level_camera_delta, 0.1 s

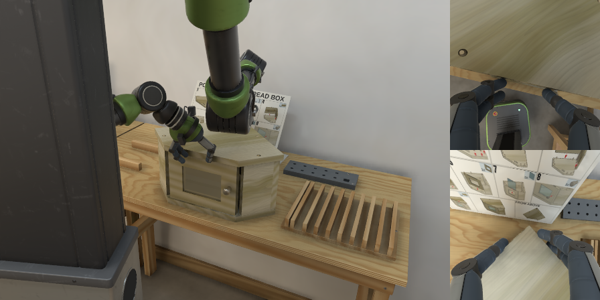R 54 459 1242, 16 94 31, 96 -8 -27, 54, tips 0 -36 145, 12 28 146, -12 42 147. L -71 467 960, 19 89 42, 95 -7 -29, 58, tips 0 37 145, 12 -38 147, -12 -40 147. Base. Camera 654, 1 42 91, 100 -2 0

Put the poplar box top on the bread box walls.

R501504498497498501504t500497500i500503500m500502500 L500497504503496499537t500524500i500480499m500490500 B500500500
